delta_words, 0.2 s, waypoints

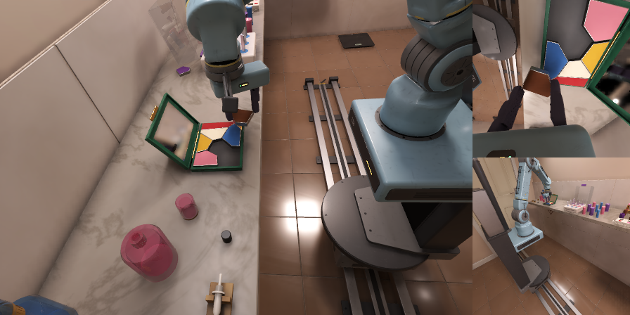R -47 313 408, -1 100 0, -95 -1 -32, 46. Base. Camera 1261, -9 74 67, 99 12 0

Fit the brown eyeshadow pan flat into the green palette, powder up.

R left 5 near 19 cw 21 close 5 B500500500
